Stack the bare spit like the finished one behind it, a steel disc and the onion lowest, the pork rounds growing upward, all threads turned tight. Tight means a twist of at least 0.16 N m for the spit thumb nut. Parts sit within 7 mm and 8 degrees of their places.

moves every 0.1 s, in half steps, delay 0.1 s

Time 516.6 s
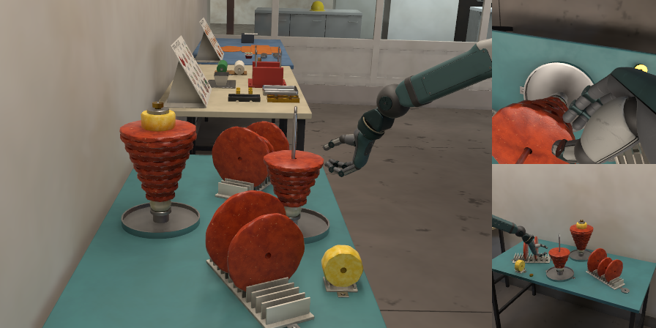C518 R558607602425529559528595489025t515527624i521566625m504567625e645531516

R502376499501498497500i500501500
R496374505505492497500t500499500i500501500m500501500
R488384518514482493500
R478402529523470487500t500498500i500501500
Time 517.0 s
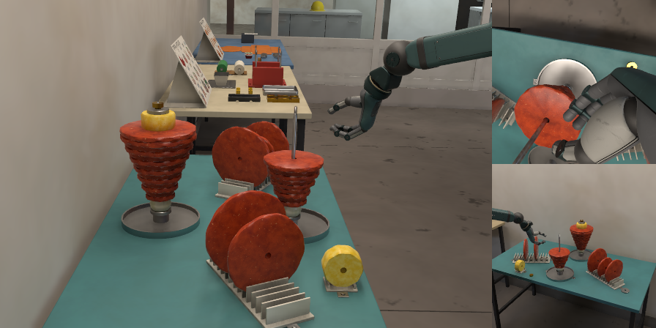C518 R559583602423530557531595492026t515526624i521567625m504567625e651527511

R472438538528462484500i500501500m500501500
R469470540532460483500i500502500m500501500
R469490540534460482500
R469496540534460482500t500499500m500501500
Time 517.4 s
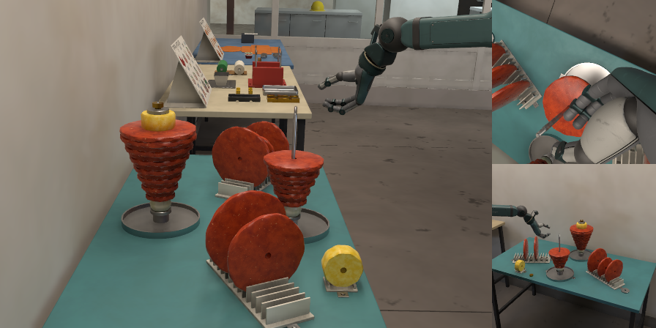C518 R552571610413530539541588524029t515525624i521569625m504569626e647530516

R469498540534460480500m500501500
R469498540534460480500t500498500i500501500m500502500
R469496540534460480500
R471496539536462478500i500501500
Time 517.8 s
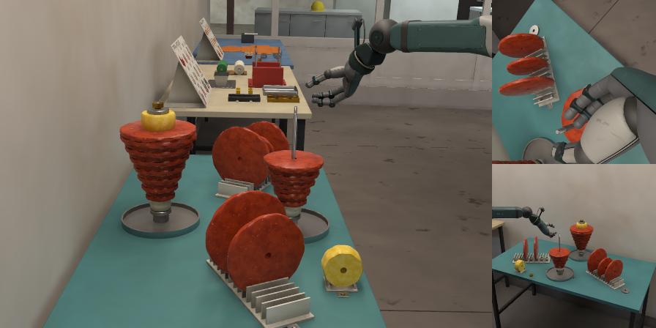C518 R546571616409535523542575552031t515524624i521570625m504570626e643535521

R471498539536462478500i500501500
R468496538536464478500t500499500i500501500m500501500
R468496538535464477500
R467496537535464477500t500498500i500501500m500501500
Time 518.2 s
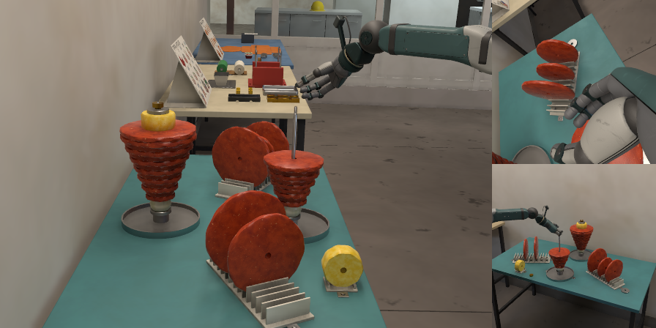C518 R539571624412547507533549581034t515523624i521571625m504571626e636545530

R468496535535466477500
R469496533532468479500
R477496523523478485500
R486498514516486492500
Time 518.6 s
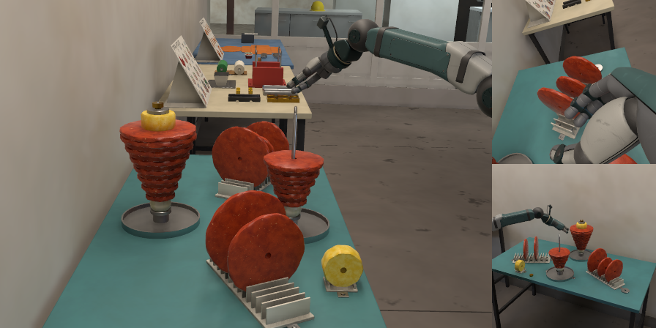C518 R534571630419559501521527594036t515521624i521572625m504572626e630556537

R493496504
hold
R498500501500500500500
hold
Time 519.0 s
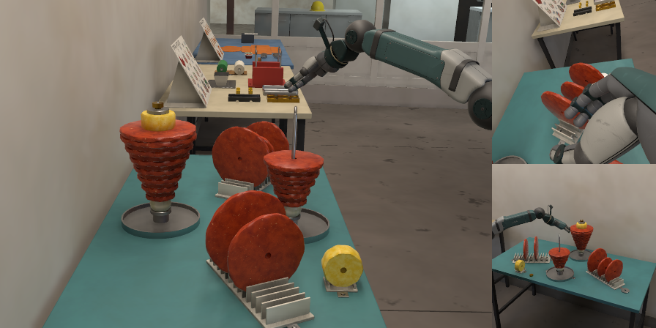C518 R532570631421561501518522596036t515521624i521572625m504572626e628562540

hold
B501500500
B507500500
B518500500
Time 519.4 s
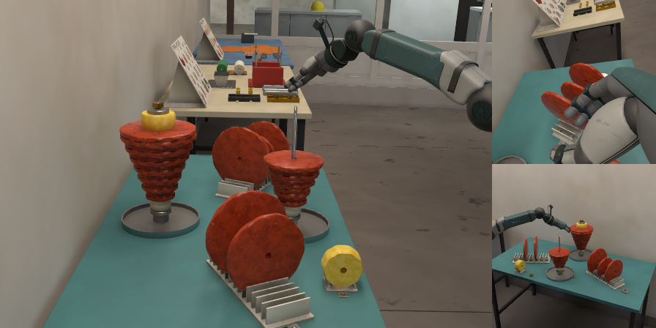C518 R532570631421561501518522596036t515521624i521572625m504572626e627563540

B531500500
B543500500
B554500500
B561500500
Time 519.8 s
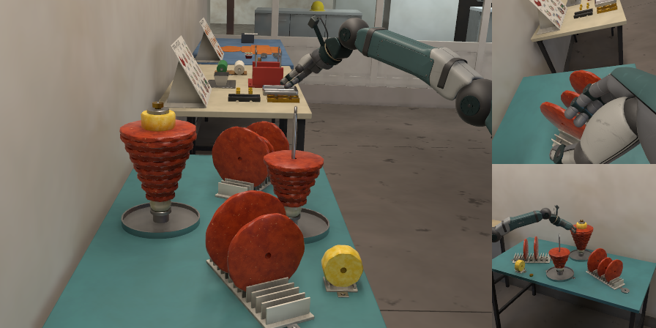C518 R529570648421561501518522596036t515521624i521572625m504572626e624563557

B567500500
B568500500
B567500500
B563500500
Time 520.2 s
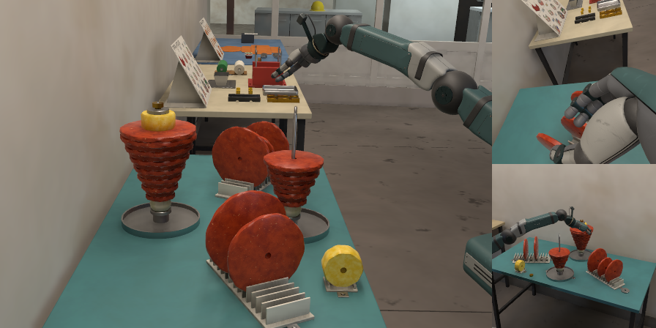C518 R525570672421561500518522596036t515521624i521572625m504572626e621563577

B556500500
B547500500
B536500500
B523500500
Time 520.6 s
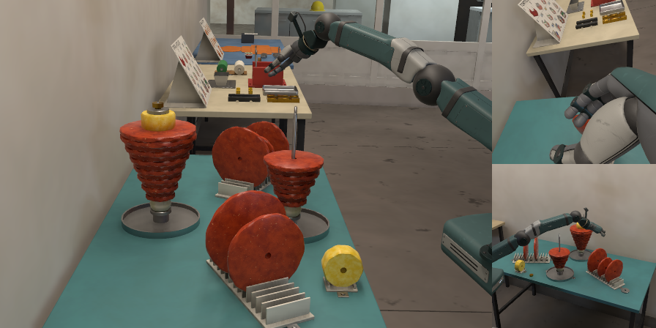C518 R521571693421561500518522596036t515521624i521572625m504572626e616563600

B510500500
hold
hold
hold
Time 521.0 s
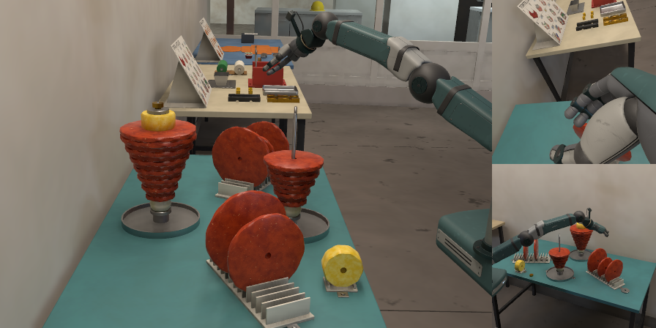C518 R520570697421561500518522596036t515521624i521572625m504572626e615563606

hold
hold
hold
R498516501
R497538502
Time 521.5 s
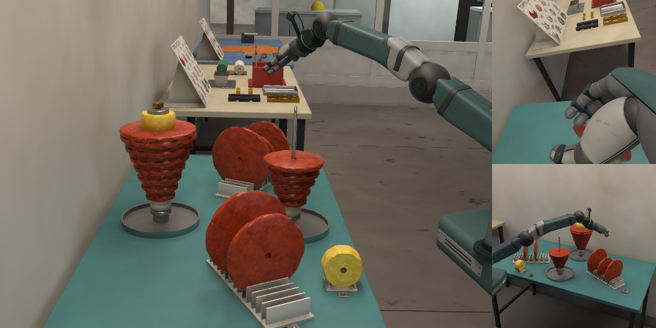C518 R520570697421561500518522596036t515521624i521572625m504572626e615563606

R495572503
R494600506
R493618507
R494620509
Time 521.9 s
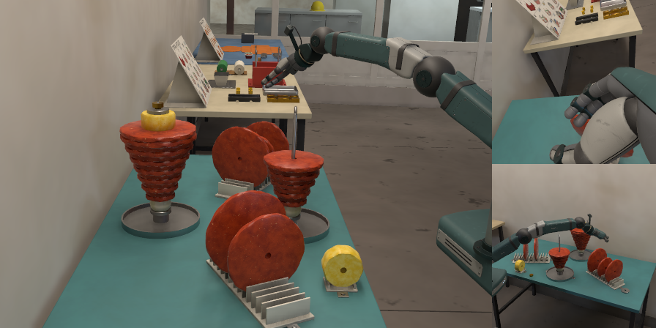C518 R519587698421561500517522596036t515521624i521572625m504572626e617559604

R494620509
R494620509
R494616506
R497608502
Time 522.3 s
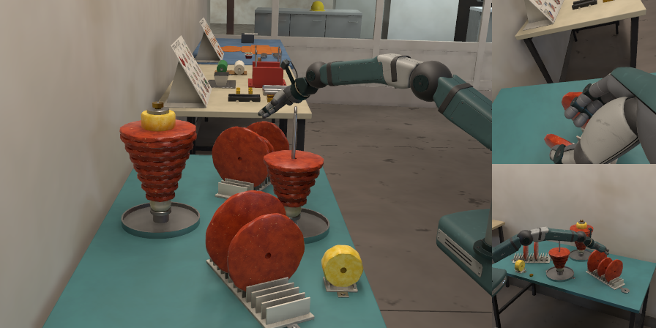C518 R517611700421561500517522596036t515521624i521572625m504572626e615565606

R498598501
R499588503t501502500i500499500m500499500
R501570502t501501500
R503550501
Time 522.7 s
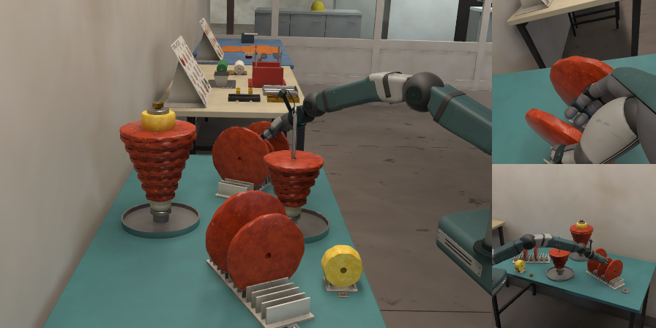C518 R517629700421561500517522596035t515521624i521572625m504572626e613570608

R502532499t500505499i500497499m500498499
R500526500t500501500i500499500m500499500
R500514500t500504500i500497500m500498500
Rt500506499i500496499m500497499
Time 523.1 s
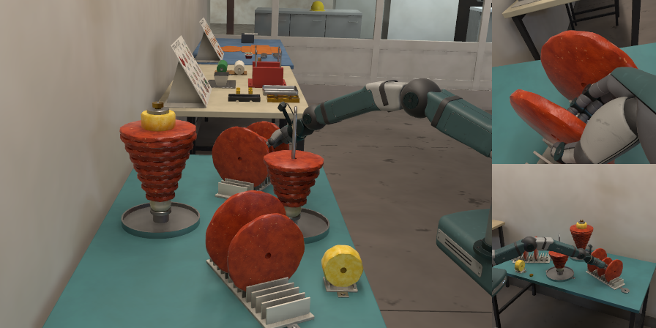C518 R517638700421561500517522596030t515525624i521570625m504570625e612574609

R501500502t500499500i500501500m499500500
Rt500503500i500496500m500495500
Rt500502501i500498501
hold
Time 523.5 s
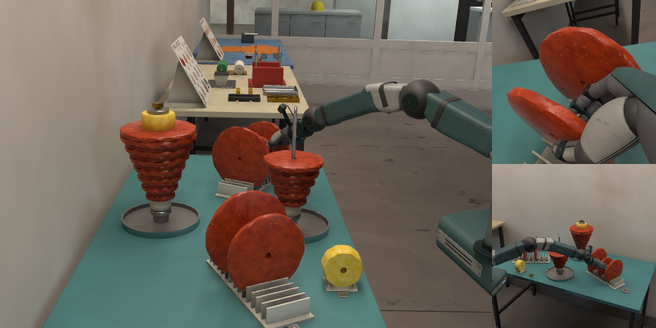C518 R517638700421561500517522596027t515527624i521568625m504568625e612574609

Rt500504500i500495500m500495500
Rt500505500i500495500m500495500
Ri500495500m500495500
Rt500499500i500495500m500499500
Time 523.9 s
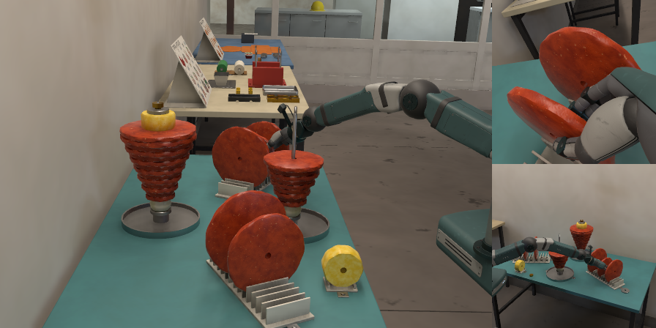C518 R517638700421561500517522596016t515531624i521562625m504562625e612574609

Rt500505499i500496499m500498499
Rt501517494i499489496m500494497
Rt503529488i499483492m500490495
Rt503530486i499480491m501489495
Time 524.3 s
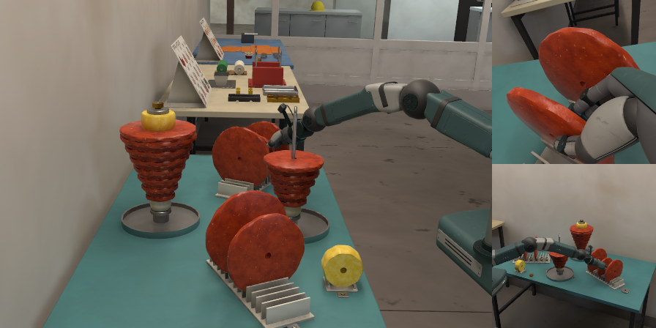C518 R517638700421561500518522596012t516533624i521560626m504561625e612574609

Rt503529487m501489495
R498498497
hold
hold
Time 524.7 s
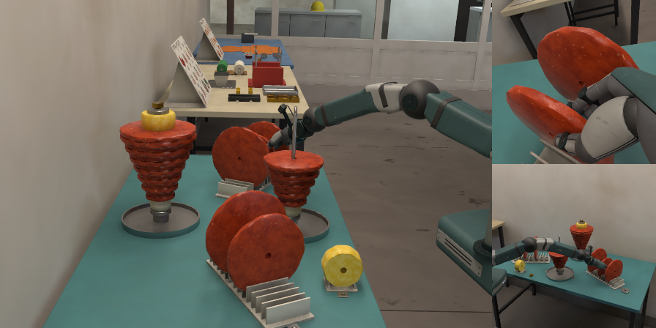C518 R517638700421561500518522596009t516535624i524559625m505559625e612574610

hold
hold
R493496493501498502500
R492494491
hold
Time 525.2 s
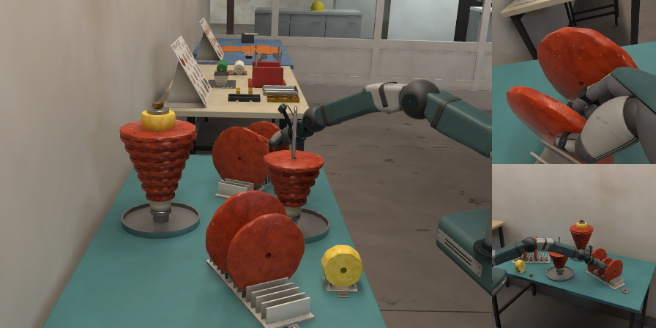C518 R517638700420561501518522596009t517535624i524559625m505559625e612574609

hold
hold
R494486492
R494474492
R494464494t503529487i495480491
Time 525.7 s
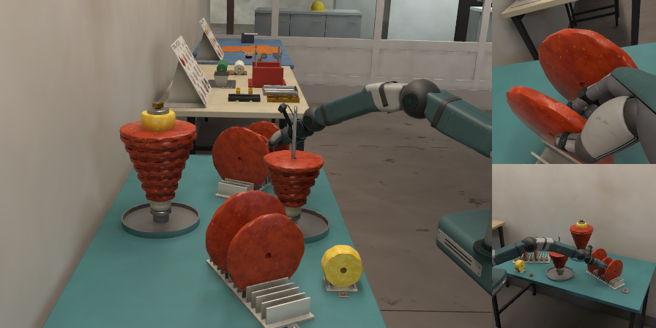C518 R517637700420561501518522596009t517535624i524559625m505559625e612573609

R494460494
R496446493
R494428492
R494400492
